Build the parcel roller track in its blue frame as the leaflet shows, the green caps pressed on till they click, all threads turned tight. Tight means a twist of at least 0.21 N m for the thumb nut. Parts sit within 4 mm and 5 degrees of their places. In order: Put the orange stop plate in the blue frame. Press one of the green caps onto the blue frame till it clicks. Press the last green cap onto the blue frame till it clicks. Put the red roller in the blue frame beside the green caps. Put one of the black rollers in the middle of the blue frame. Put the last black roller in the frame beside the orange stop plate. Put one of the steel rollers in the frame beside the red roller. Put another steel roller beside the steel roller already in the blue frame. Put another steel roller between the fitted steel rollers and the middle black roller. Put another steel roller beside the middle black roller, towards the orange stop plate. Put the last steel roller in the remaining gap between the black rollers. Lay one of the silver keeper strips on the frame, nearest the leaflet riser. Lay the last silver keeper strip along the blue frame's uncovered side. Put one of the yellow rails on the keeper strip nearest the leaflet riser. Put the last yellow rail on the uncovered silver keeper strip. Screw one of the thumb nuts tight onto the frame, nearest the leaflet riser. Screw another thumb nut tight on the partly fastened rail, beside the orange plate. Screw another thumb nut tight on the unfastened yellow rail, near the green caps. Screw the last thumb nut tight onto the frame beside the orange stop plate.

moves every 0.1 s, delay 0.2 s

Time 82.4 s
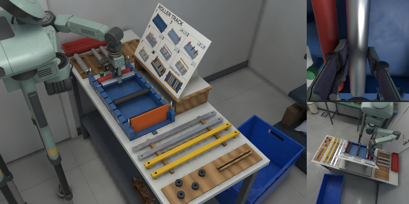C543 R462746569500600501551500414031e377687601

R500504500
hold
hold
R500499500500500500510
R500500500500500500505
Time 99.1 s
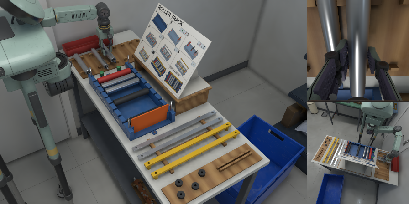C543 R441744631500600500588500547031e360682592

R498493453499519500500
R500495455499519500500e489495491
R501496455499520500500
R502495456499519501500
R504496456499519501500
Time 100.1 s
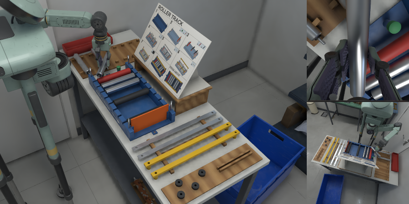C543 R443737587500600501598501481031e352677585

R517498464499519500500e523495512
R520498466500519500500e528496514
R524498469500519500500e538508522
R527499471499519500500e543514525
R529499472499519499500
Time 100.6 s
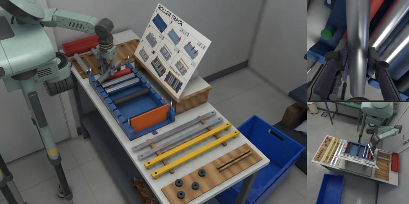C543 R451736569499600501586501450031e363676591

R530500472500519499500
R529501473500519500500
R528502475500518500500
R525505478499516500500
R520509482500512499500
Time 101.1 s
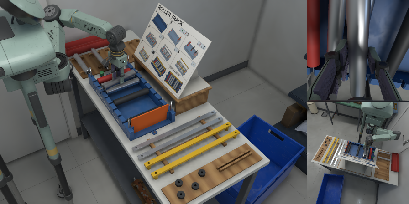C543 R466736555499600500565501424031e387678601

R512512489500508499500
R506513494
R502508498
hold
hold
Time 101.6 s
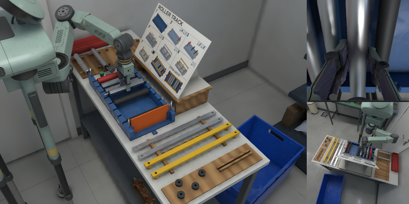C543 R474742548500600500552500414031e402679603

R499500500
R500502501
R500504501
R500505500
R500505500
R500505500
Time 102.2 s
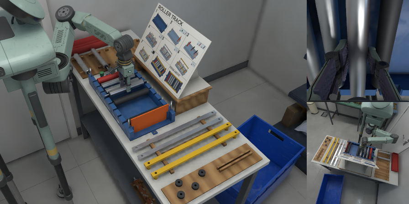C543 R474743548500600500552500414031e402680603

R500505500
R500505500
R500505500
R500505500
R500505500
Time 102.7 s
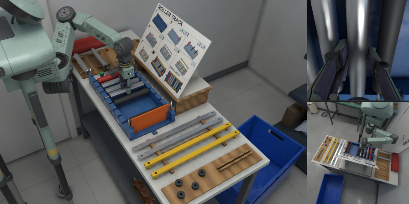C543 R474746548500600500552500414031e402682603

R500504500
hold
hold
hold
R500500500500500500510
R500500500500500500505
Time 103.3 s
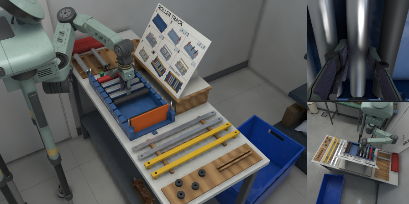C543 R474748548500600500552500414031e403683604

hold
hold
hold
hold
R500487501
R498474503500499500504
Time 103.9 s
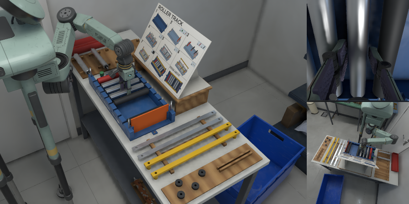C543 R474748548500600500552500414036e403683604

R492473513500493500500e480489496
R487480523500487500500e468490495
R483489532500483500500
R481495533500481501500
R481498534500481501500
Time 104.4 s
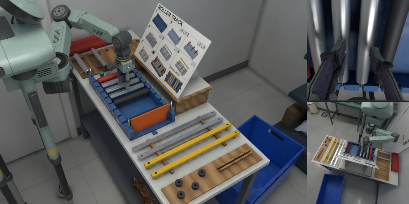C543 R471739553500600500559500419040e395679602

R481499534500481500500
R481500534500481500500
R481500534500480500500
R482500534501481500500
R481500534501481500500e473497487
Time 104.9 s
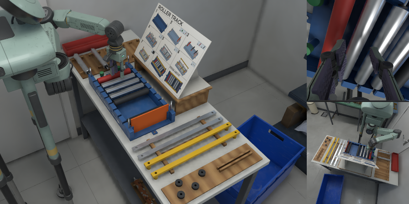C543 R461737570500600500582500443040e375680599

R481500534500481501500
R481500535500481501500
R482500534500481500500
R481500534501481500500
R481500534501481500500
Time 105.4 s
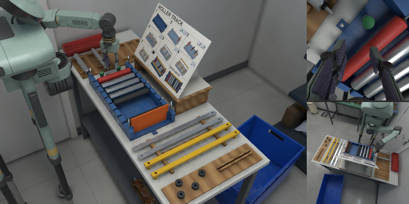C543 R452737588500600499597500475040e362681593

R481500534501481500500
R482500533500481500500
R481500534500481501500
R482500533501482501500
R482501533501481500500
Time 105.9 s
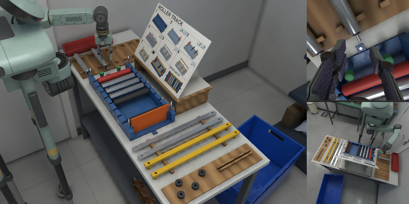C543 R442737606500600500600500509040e353682588

R482502532501481500500
R482506531500482500500
R485512527500485500500
R489517521501489500500
R493519512501493500500e498504500
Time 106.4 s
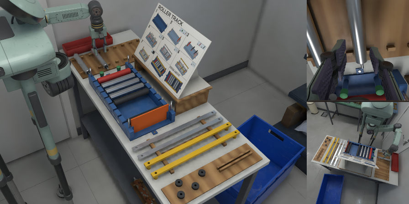C543 R432739623500600500591500541040e350682586

R497517505
R499510501
hold
hold
hold
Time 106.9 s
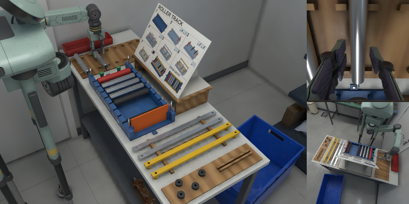C543 R429747629500600500586500551040e349685586

R501507500
R501515500
R501518499
R500516499
R500511500
R500507500
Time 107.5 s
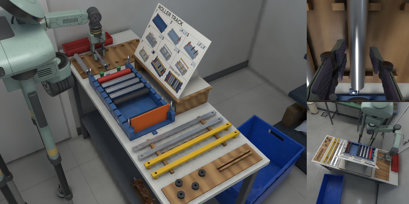C543 R429751628500600500586500551040e349687587

R500503500
hold
hold
R500500500500500501480
hold
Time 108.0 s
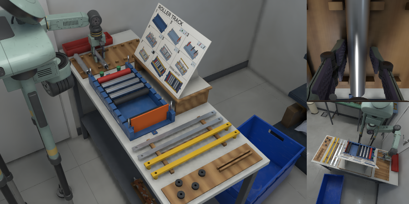C543 R429755628500600500586500551040e349688587

hold
hold
hold
hold
hold
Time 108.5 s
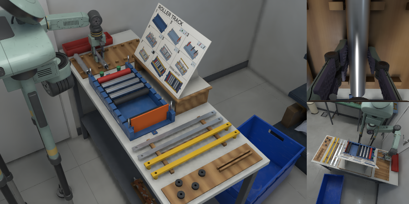C543 R429755628499600500586501551031e349688588

hold
R500486500
R501471498500501499500
R504462487500505499500
R508462474500510500500
R513471462500515501500
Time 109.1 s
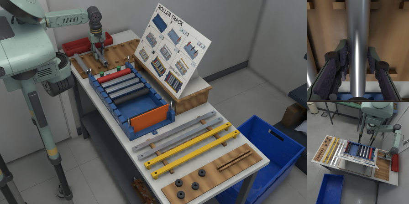C543 R430747628500600500587500550031e349686587

R515482455500518500500
R517490452499519500500
R517492451499520500500
R518494452499520500500
R519494452499520500500
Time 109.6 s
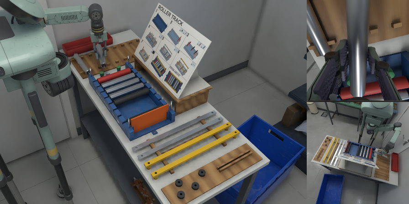C543 R437736607500600501597500524031e349680584

R520495452499520500500
R521495453499520500500e520492510
R522495454499520500500
R522495455499519500500
R524496455499520500500
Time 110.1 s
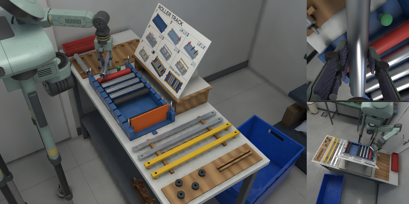C543 R447733582499600501599501488031e356677588

R526497456499520500500e544508524
R528497457499520500500e551509524
R528498458499520499500
R529498459500519499500
R531499459500519499500e562501510
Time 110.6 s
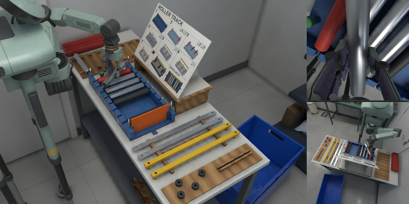C543 R460732560499600500589501454031e376677598

R533500461500519500500e567509509
R533500461499520500500
R532502463499519500500
R531505464500518499500
R525513471500515499500
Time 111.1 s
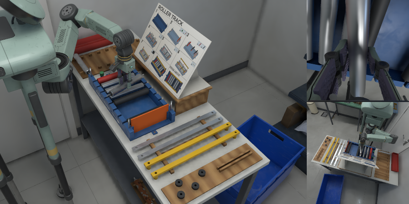C543 R476732539499600500568501426031e408677602

R519519478500511499500
R510520488499506499500
R504517495
R500510500
R500503500500500500500
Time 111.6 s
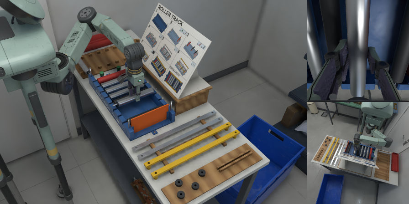C543 R486740528500600500551500414031e430679598

R500499501
hold
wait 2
R500501500
R500503500
R500505500500501500500
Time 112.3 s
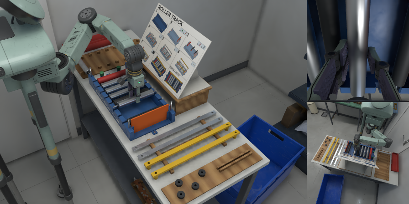C543 R486742528500600500551500414031e430680598

R500505500
R500505500
R500505500
R500505500
R500505500
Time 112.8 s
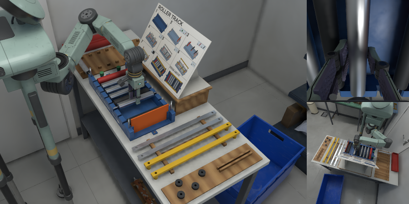C543 R486744528500600500551500414031e430681599

R500505500
R500506500
R500505500
R499503500
R499501500
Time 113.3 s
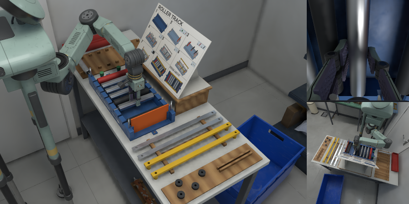C543 R486747528500600500551500414031e431683599

hold
R500500500
R500500500500500500510
R500500500500500500505
R500500500
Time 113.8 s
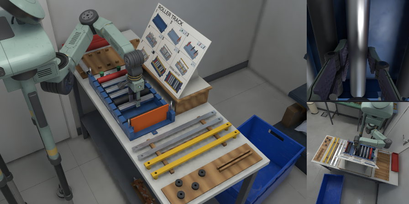C543 R486748528500600500551500414031e431683599

hold
hold
hold
hold
R500487500
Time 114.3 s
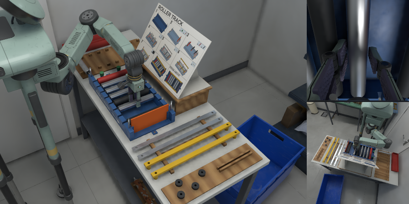C543 R486748528501600500551500414036e431683599

R499472501
R495460506500497500500
R489458512500494501504
R480463522500489501500
R472473530500484501500
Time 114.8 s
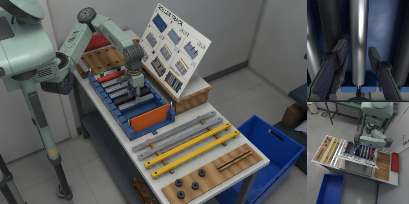C543 R485739528501600500552500415036e428679599

R468485535500481500500e443498508
R466492538500480500500e439503506
R466498537500481501500e440506503
R466502536500481501500e442509499
R466503537500481501500e442512496
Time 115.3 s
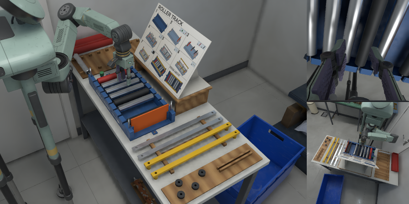C543 R472726544501600500573499432040e403677602

R466503538500481501500e443513492
R466502537500481501500e445512488
R466502537501480501500
R466502537501481500500e447502476
R466503537500481501500e448494470
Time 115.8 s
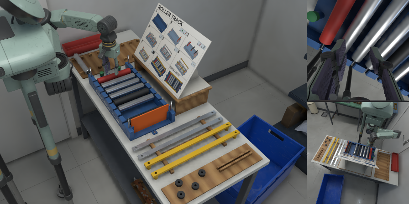C543 R454727562500600500592500460040e373683599

R466503537500481501500e453497470
R466502537501481500500
R467502538501481500500
R467502537500481501500e469496472
R467503536500481501500e474486469
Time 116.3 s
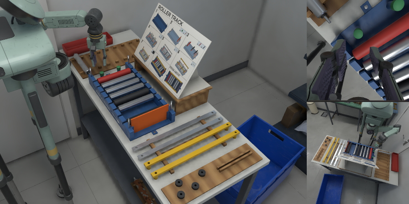C543 R437728581500600500600500493040e348685585

R467503536501481501500e478491473
R467504537501481500500e482502480
R468507536501481500500e485506484
R469514534501482500500
R472522531501484501500
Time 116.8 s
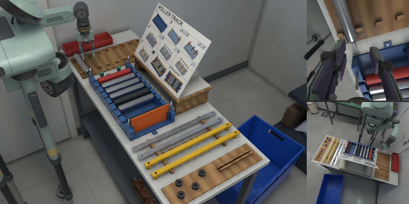C543 R419730600500600499596500528040e335684572

R479528523501488501500e492518497
R488530514501493500500e494522500
R495526506500497500500e496521502
R499519502e497514501
R500510500e499505500
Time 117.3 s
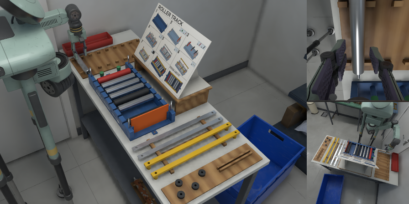C543 R406741614500600500586500550040e329692568

R500504500
hold
hold
R501508500e499511502
R501515500501499500500e499519503
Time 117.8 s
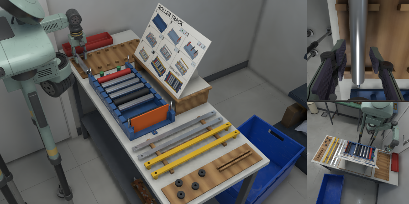C543 R406746615500600500586500551040e329695568

R501518500e498516501
R501515500
R500511499
R500507500
R500504500
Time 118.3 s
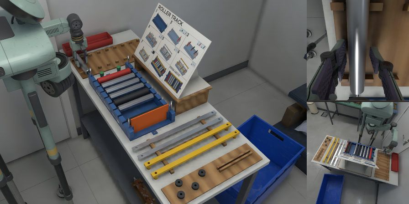C543 R406753615500600500586500552040e329701569

hold
hold
R500500500500500500480
hold
hold
hold
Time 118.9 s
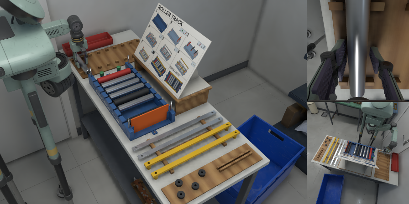C543 R406755615500600501586500552040e328702569

hold
hold
hold
hold
R500485500
R501470499
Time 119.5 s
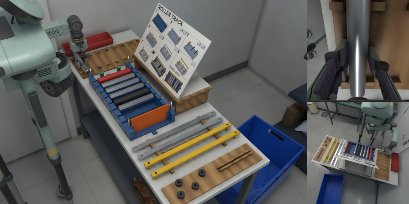C543 R406755614500600500586500552031e328702569

R504457495500498500500
R509452490500496500500e507463499
R517454482500492500500e510452496
R524458473499487500500e513453497
R530469465499484500500e514471504
